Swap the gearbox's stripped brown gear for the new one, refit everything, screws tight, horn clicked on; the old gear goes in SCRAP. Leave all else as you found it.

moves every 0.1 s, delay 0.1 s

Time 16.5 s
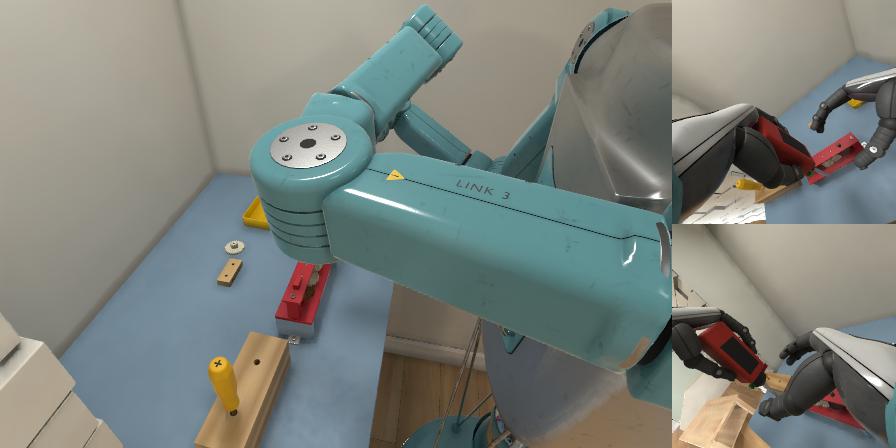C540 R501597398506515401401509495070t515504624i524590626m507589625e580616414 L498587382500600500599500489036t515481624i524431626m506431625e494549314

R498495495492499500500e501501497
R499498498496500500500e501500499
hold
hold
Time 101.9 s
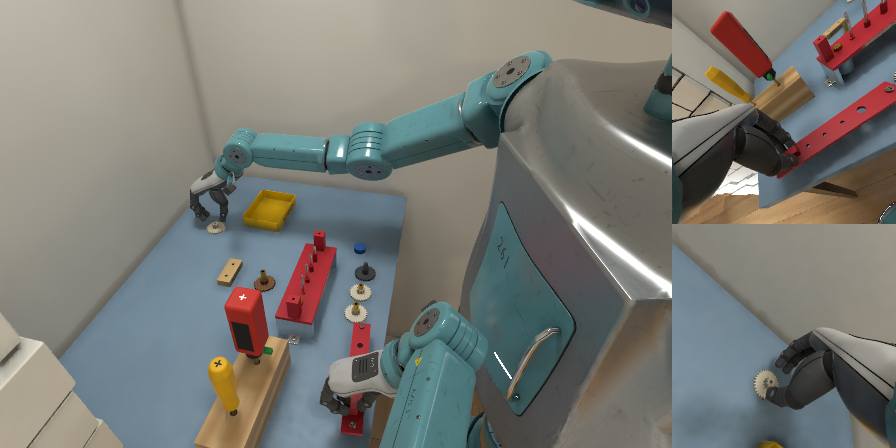C540 R420659442500600500403500525032t515523624i524570625m506570625e513602423 L504652320500600500600500494007t515464624i524442626m506441625e508595249

R500508500
hold
hold
hold
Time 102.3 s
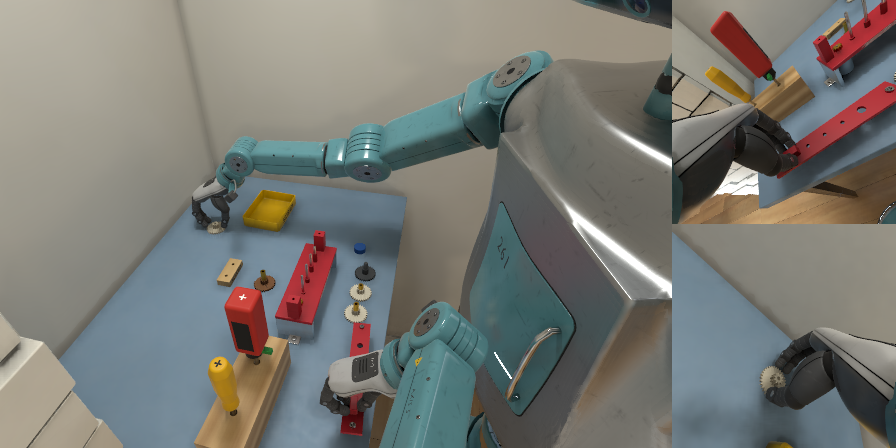C540 R420662442500600500403500525032t515523624i524570625m506570625e513602422 L504652320500600500600500494007t515464624i524442626m506441625e508595249

R501501499t500506500i500495500m500495500
R502501499
Ri500495500m500495500
Rt500504500i500495500m500495500
Rt500504500i500495500m500495500
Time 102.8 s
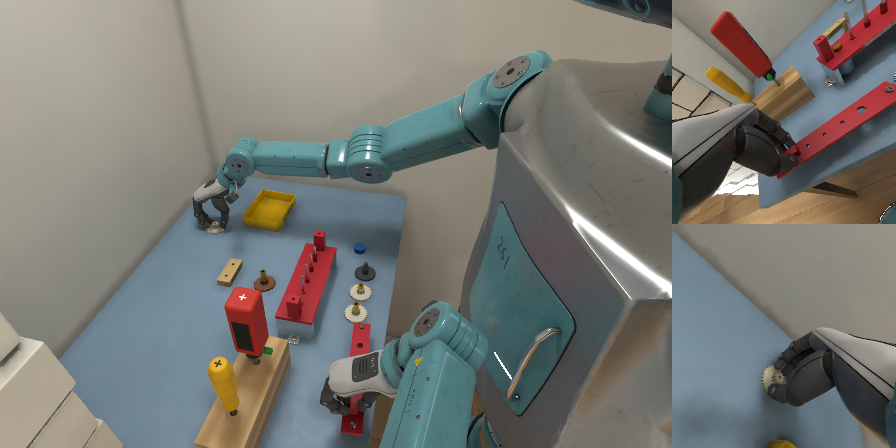C540 R420662441500600500403500525021t515529624i524564625m506565625e514603422 L504652320500600500600500494007t515464624i524442626m506441625e508595249

Rt500504500i500495500m500495500
Rt500504500i500495500m500495500
R500499500t500504500i500495500m500495500
R500489500t500505500
